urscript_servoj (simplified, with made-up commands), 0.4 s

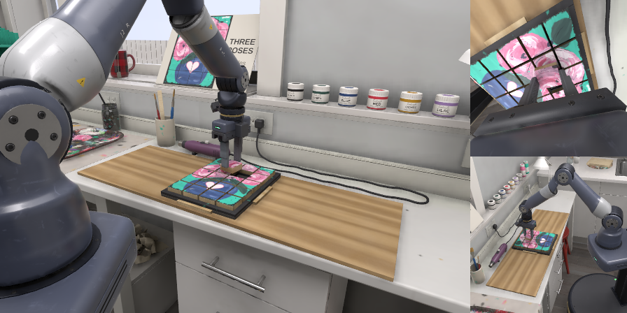R joints 29 55 73 1 52 -81, 523 -256 69, 1 0 -100, 78 -62 0, 44. Torso joints 491. Base. Camera -276 -266 381, 94 0 -35, 0 -100 1
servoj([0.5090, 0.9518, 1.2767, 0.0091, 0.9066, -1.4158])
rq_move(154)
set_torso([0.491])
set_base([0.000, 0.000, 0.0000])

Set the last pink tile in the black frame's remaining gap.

servoj([0.5648, 0.9777, 1.2501, 0.0023, 0.9078, -1.6180])
rq_move(176)
